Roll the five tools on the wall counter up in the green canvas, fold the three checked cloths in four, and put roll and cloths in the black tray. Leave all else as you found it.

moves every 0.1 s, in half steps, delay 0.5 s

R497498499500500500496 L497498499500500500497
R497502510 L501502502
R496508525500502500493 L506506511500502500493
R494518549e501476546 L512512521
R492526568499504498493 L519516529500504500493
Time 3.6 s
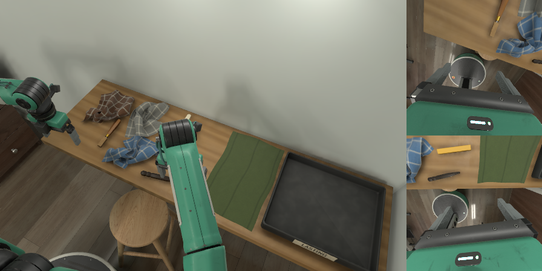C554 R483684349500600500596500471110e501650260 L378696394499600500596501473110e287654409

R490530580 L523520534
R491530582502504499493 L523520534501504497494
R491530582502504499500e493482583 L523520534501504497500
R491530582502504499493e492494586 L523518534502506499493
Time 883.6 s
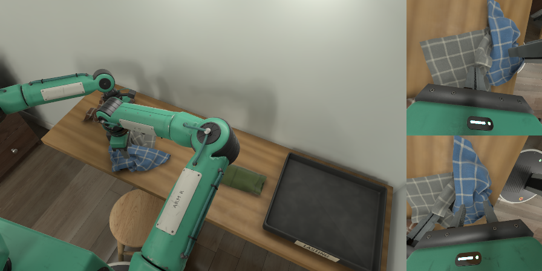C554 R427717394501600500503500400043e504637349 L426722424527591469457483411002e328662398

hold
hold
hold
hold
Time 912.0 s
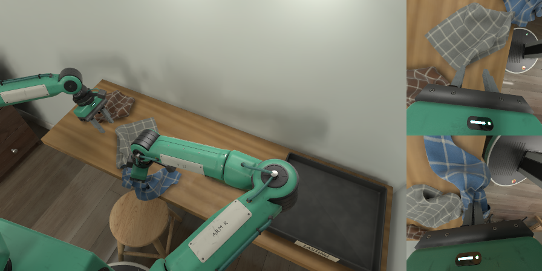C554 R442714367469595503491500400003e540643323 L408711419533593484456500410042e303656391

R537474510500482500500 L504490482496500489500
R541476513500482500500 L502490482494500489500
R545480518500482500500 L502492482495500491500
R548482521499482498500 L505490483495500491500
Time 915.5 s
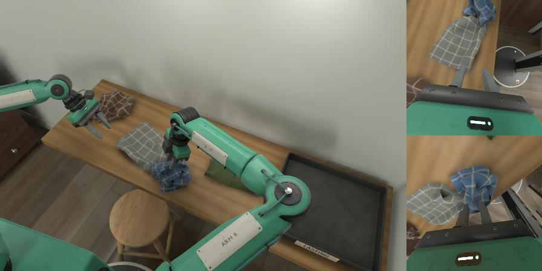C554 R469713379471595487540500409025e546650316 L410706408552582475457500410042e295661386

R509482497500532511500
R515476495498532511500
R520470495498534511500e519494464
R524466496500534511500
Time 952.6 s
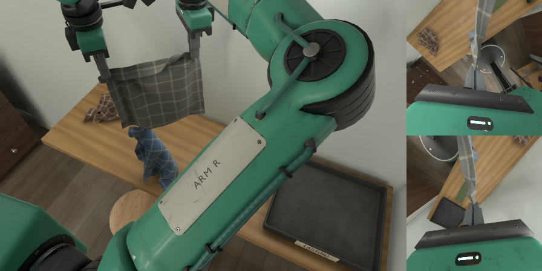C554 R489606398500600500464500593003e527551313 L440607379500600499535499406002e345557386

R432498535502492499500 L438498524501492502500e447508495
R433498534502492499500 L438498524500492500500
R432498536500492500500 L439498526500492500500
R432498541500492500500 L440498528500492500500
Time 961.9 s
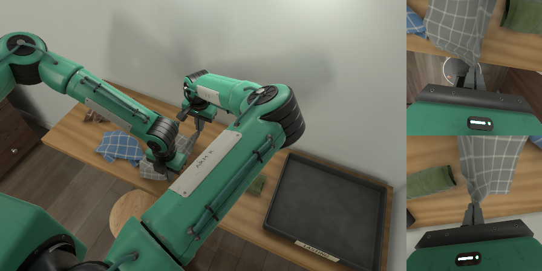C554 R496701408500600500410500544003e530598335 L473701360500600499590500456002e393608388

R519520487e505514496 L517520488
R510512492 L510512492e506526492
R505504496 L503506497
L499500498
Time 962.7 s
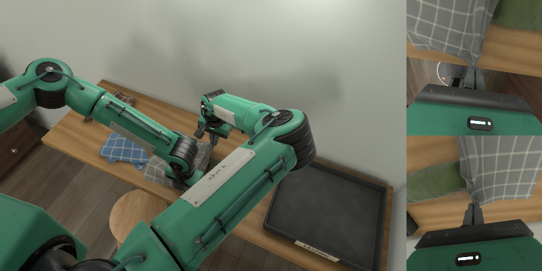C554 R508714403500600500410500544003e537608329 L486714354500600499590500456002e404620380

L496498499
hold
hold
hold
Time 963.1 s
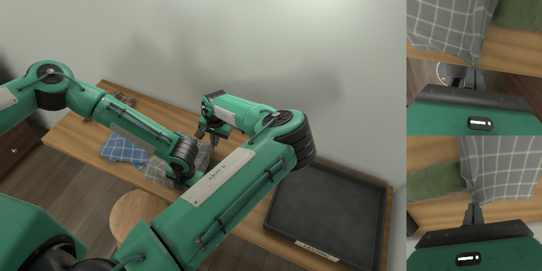C554 R509714402500600500410500544003e537608329 L486714354500600499590500456002e404620380

hold
R495492504504500499500 L489492504500502500500
R491488510506502498500 L480486509500504500500
R485482518509506495500 L469482515499506498500
R481480524513508493500 L462480518499508498500
R479480524514510493500e493502509 L456482520500508500500
R476484523512510492500e494514506 L456486520500508500500
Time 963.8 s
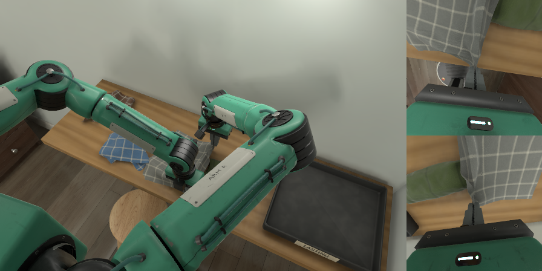C554 R509714402500600500410500544003e537608329 L486714354500600499590500456002e404620380

R477490519510508492500 L458492519497506497500
R473494520506504492500 L457496517495506491500
R469494521504504492500 L457496515492504488500e438496530
R465494521504504492500 L455496516491504486500e436498529
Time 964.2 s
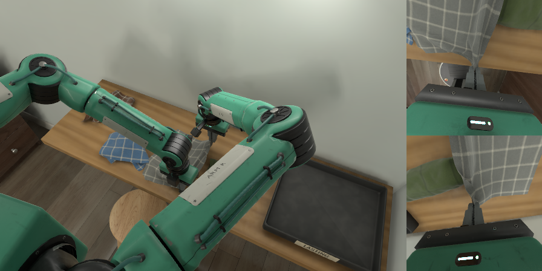C554 R506711407504600507412500548003e536605330 L479711358501600499588499452002e397617385

R469494519506504492500 L457496515491504486500e433506526
R471496519506502492500 L458498515491504486500
R469500519502502493500 L460502512488504485500
R468506518500502494500 L462508511488502485500
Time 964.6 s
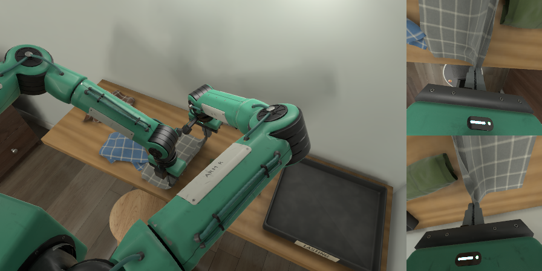C554 R501709411510599512415502552003e532606334 L471710362505600497585494448002e386615391

R468512518498502494500 L464512513488500485500
R472518516498500494500 L465518510488500485500
R474522516498500494500 L467524507488500483500
R476520515500500494500 L468524507488500483500
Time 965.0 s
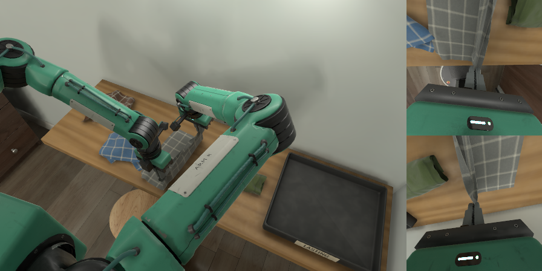C554 R495709414514598514416504554003e528606338 L464709366513599492583484446002e375615395

R477522512 L472524505490502484500
R481522511499500496500 L475524507491502486500
R484522510499500496500 L479524505491500486500e460530495
R484522510 L480526503489500487500
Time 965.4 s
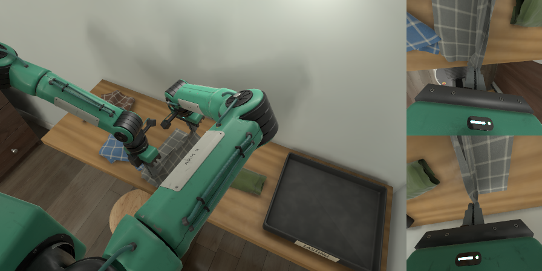C554 R488712418518598512417508555003e521609343 L456712370524596484580471448002e361620398

R487520507501500496500 L484524502492500488500
R491518505 L485520501492500490500
R495514504 L489516500494500494500
R499510503499500498500 L492512496494500496500
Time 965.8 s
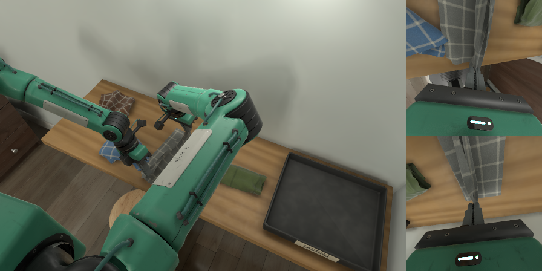C554 R483717420520597511417511555003e514613347 L451717372535591477576459449002e349628398

L498506494
hold
R504498499
L500500494500500500500
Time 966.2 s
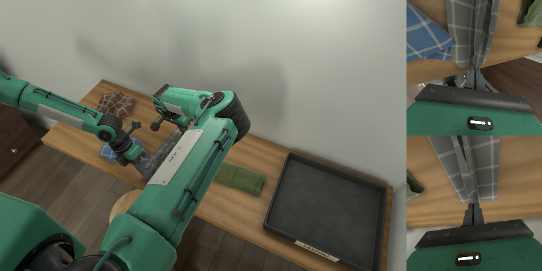C554 R479722422522597510418514555003e508617350 L447722374543586471571448453002e340634396

hold
hold
R503502501502498499500 L500502494
R503506503 L501504496497500499500
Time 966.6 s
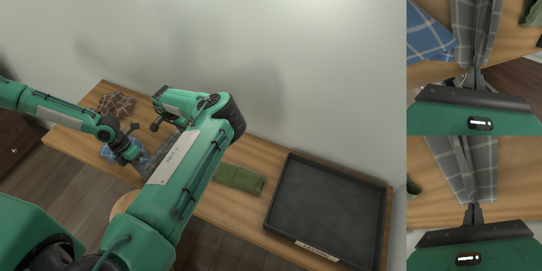C554 R479723422523597509418514555003e508618350 L447723374544585470571447454002e339636396

R501512504 L503508497497498499500
R499514504500496500500 L506512498497498497500
R499516504 L505512496497498497500
R501512504 L503510497
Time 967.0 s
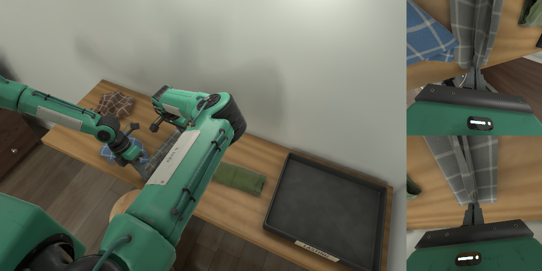C554 R479723422523597509418514555003e508618350 L447724374545585471571447454002e339636396

R501510502501498497500 L503508497499498498500
R501506502 L502506495
hold
hold
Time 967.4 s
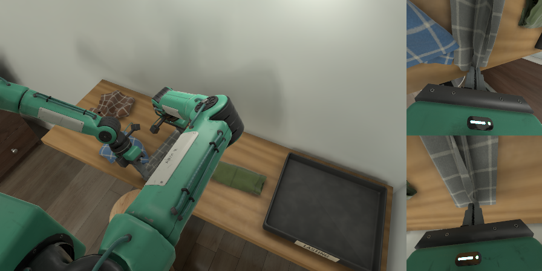C554 R478726423522597510416514553003e506620351 L448726374546583470570445455002e339638395

L501500496
hold
R502498499500498500505 L501500496500500500510
L498500494500500500505
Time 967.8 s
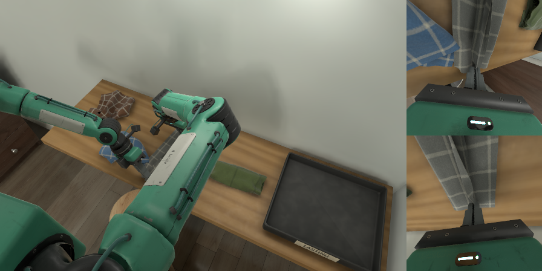C554 R478728424523597510416514552003e505622351 L449727375548583470570444456002e339640394

R497500499500500500511
R495498498 L497498499500500500509
R494498500500500500511 L498496501500500500518
R492496503 L496496501
R492496501500500500508 L494494500500500500507
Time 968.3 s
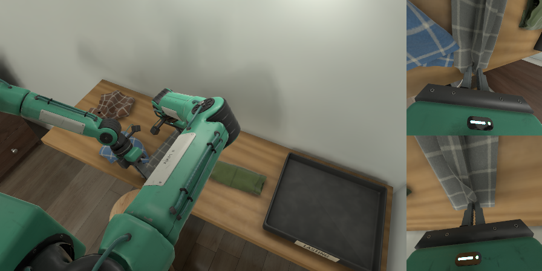C554 R478728424523597510416514552006e505622351 L449727375548583470570444456009e339640394

R492494503 L492492501
R492494503 L491492503
R491492503 L489492506
R490488501 L486490507
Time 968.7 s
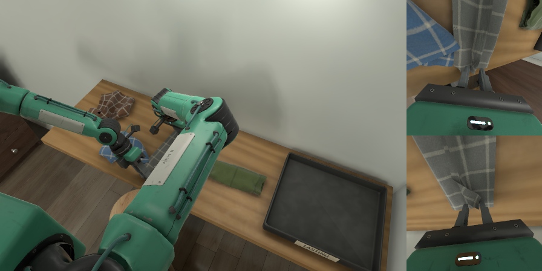C554 R477728425523597510416514552028e504623351 L448727375548582470570443456023e339640394

R491480503 L482486509
R491476503 L479484512
R489474504 L477482512e482486502
R486474503503500501500 L477480512501500502503
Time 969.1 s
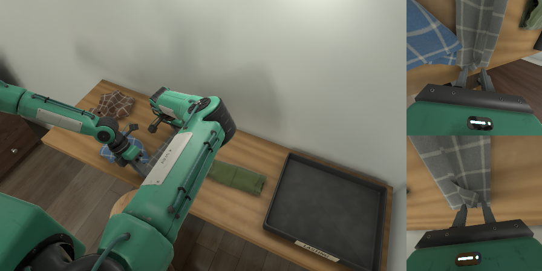C554 R476727426523597510416514552036e502623352 L447726376548582470570443456030e337639394

R480470505504500505500 L475478513505500509500
R472466505505500509500 L471478514510500516500
R461462505506500511500 L469472515510500518500
R455458503506500511500 L469468513510500518500
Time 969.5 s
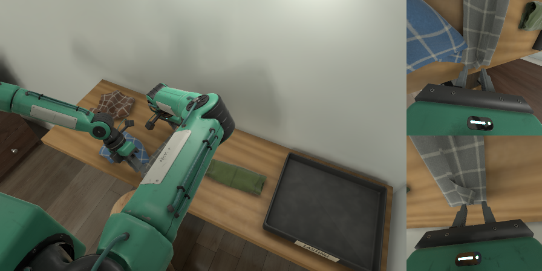C554 R474724427523597510416514552036e502621352 L443723378548582470570443456030e333638395

R450458503505500509500e489478506 L469466513510500518500
R452462502505500507500 L472470512510500516503
R463470502505500507500 L478476510506500511500
R475478500504500505500 L486482507505500507500
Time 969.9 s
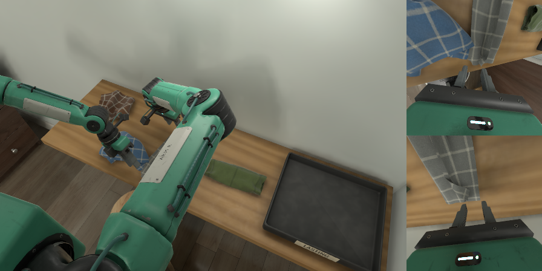C554 R467717429518598513415508552036e502617353 L436718382541588474575452454033e330629396

R489488500 L492490503
hold
L501498496501500502500
L501498497
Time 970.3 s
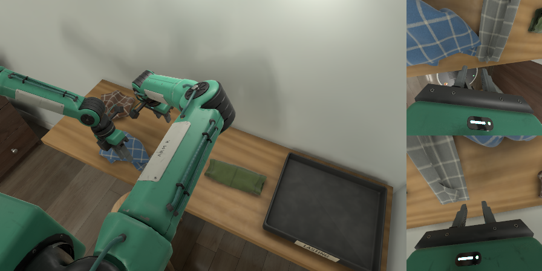C554 R458709430512598517415502552036e501612354 L430712385531593480579463451036e329621398

hold
hold
R499498496
hold
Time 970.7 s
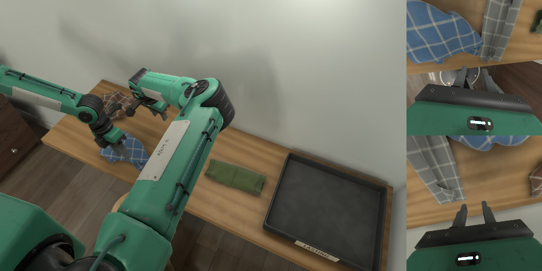C554 R456708430511598518415500553036e501611354 L429711386530594481580465451036e328619398

hold
hold
hold
R501496497 L502500495
hold
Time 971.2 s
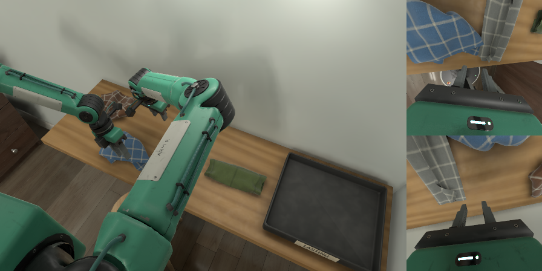C554 R456708430511598518415500553036e501611354 L429711386529594481580465451036e329619398

R503498497
L501498497
R501498497
hold
R496496495 L491496499503500501500
R490496489498498501500 L473492503506498504500e487480500
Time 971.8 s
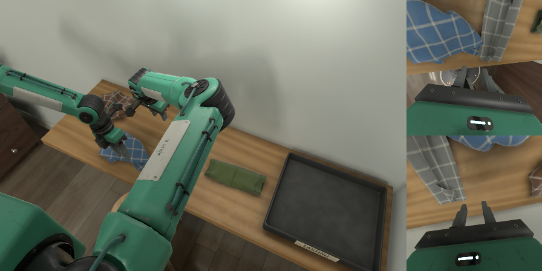C554 R456708430511598518415500553036e501611354 L430711386529594481580465451036e329619398

R478494480496494501503 L448488510512494509503
R467492471495492504500 L427484515519492512500
R459492468495490504500 L415484517522492514500
R456494467493490505500 L410484517522492515500e447464489
R454498465493490505500 L410488517520490516500e451468487
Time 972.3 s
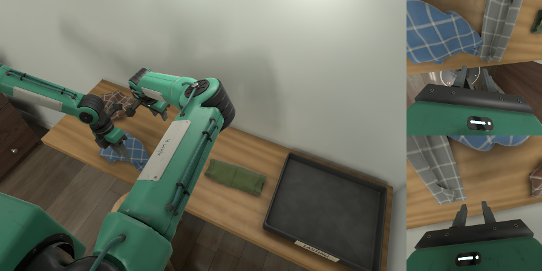C554 R456708429511598517415500553036e501611354 L428711386529594482580466450036e328618398

R452500466492490503500 L410490517520490516500e452474485
R450500467494490502503 L412494516520492514503e449482482
R446498466495490504500 L414494515519494510500e443486477
R445502464493488505500 L415498513513496506500e432504469
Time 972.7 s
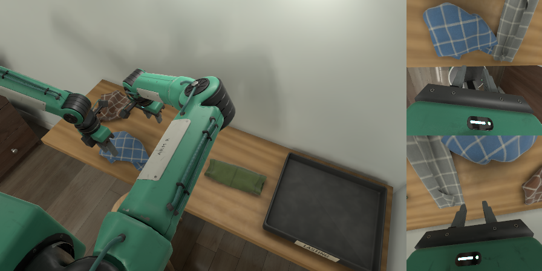C554 R450707425509599515412500548039e501610354 L415708389522597494584478451039e320612397

R442508463492486503500 L417498510507498502500e415518458
R441514464494484502500 L419500510506500500500e413516452
R439520464494484502500 L417500510506500498500
R434524464494484502500 L419500510504500499500
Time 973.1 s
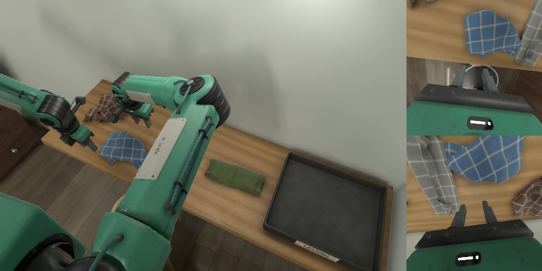C554 R440707418506599511409501541042e498610355 L396706393512599510589494455042e309606393

R432530462494484502500 L420500509504500499500e421516432
R434530464494486502500 L425502509506500498500
R439530466494488502500 L431504507
R448524474496490501500 L447502506504500499500
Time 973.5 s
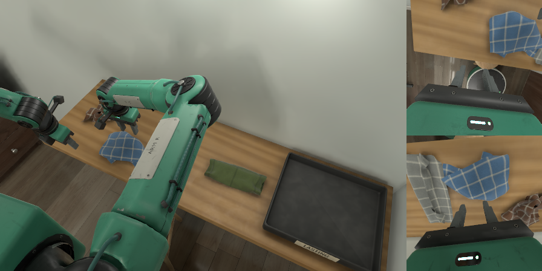C554 R428708411503600506405501532042e493612356 L378706396510598518590499456042e291608384

R464518481498492501500 L463500502
R478510486 L477500500
R493504492
L499498498
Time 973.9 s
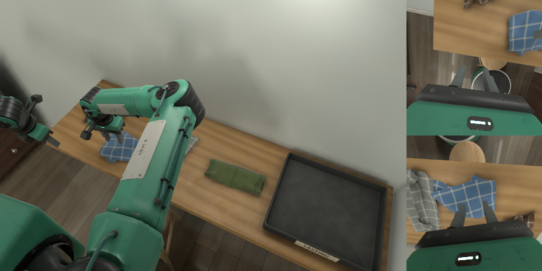C554 R412715403501600502402501520042e482619359 L359707399511597521590499456042e271610368

R501498497
hold
R499500498 L501498497
R501506497
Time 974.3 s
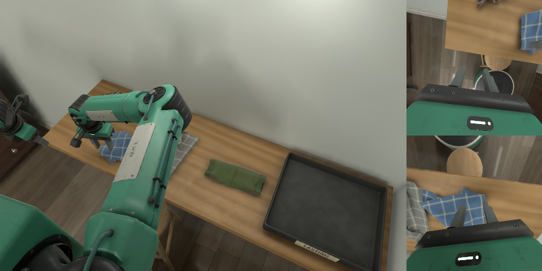C554 R405719400501600500401501516042e478621359 L352708399512597522590499456042e267610363

R501512497500498500500
R501520497
R501524497
R501524497
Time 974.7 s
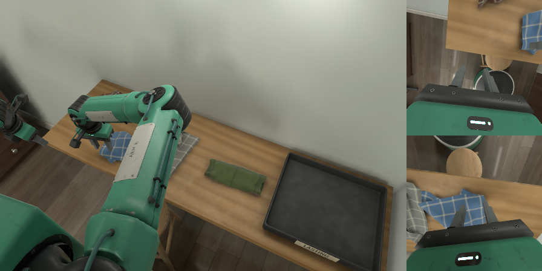C554 R405719400500600500401500516042e478621359 L352708400512597522590499456042e267610362

R499522498 L501498497502500499500
R499524498
R501522497
R501520497
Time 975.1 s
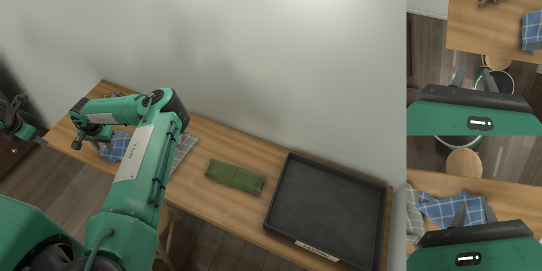C554 R404723400501600500401501515042e477623359 L352708400512597522590499456042e267610362

R501516497
R501512497
R501508497
hold
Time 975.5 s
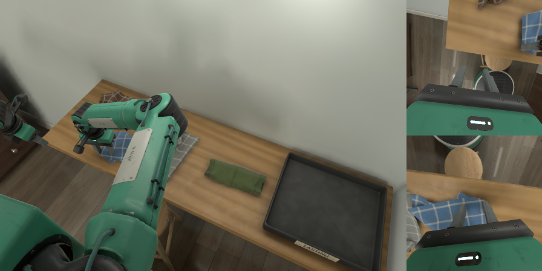C554 R404728400500600500401500515042e475627358 L352708400512597523590499456042e267610362

hold
R501506497499500503490
R503506497499500503490
hold
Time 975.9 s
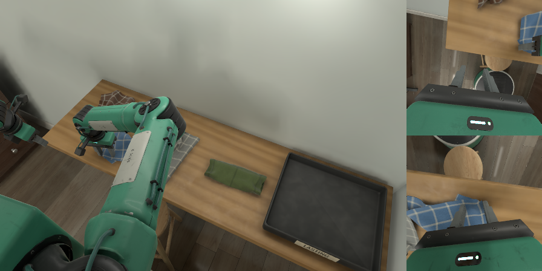C554 R404731400501600500401501515042e474630358 L352708399512597523590499456042e267610362

hold
R501506496501500502492
hold
hold
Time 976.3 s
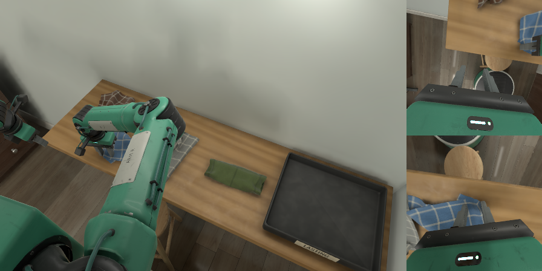C554 R404731400501600500401501515032e474630358 L352708400512597523590499456042e267610362

hold
R501506496498500501490
R501506496498500501490
R501506496501500502492
